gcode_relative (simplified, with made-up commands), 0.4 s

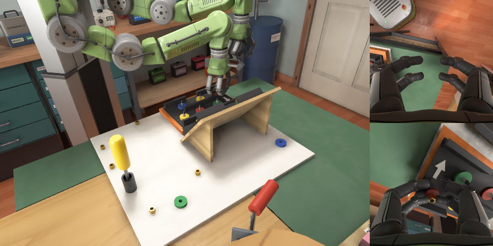R 462 48 43, 0 0 -100, -18 -98 0, 0, tips 18 -9 130, 18 4 130, -18 14 130, -18 -12 130. L 507 243 104, 0 0 -100, 51 86 0, 30, tips 18 23 131, 18 -23 131, -18 -22 130, -18 23 131. Base. Camera 636 -791 529, -29 76 -59, 95 31 -7

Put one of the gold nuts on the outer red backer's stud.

T1 G91 G1 X0.6 Y-0.3 Z1.2 A0.0 B0.0 C0.0 S17.9
T1 M100 (thumb) 0.0 -12.4 2.8
T1 M100 (index) 0.0 17.4 1.2
T1 M100 (middle) 0.0 7.1 1.2
T1 M100 (ring) 0.0 -9.4 1.3
T2 G91 G1 X0.0 Y0.0 Z0.0 A0.0 B0.0 C0.0 S29.8
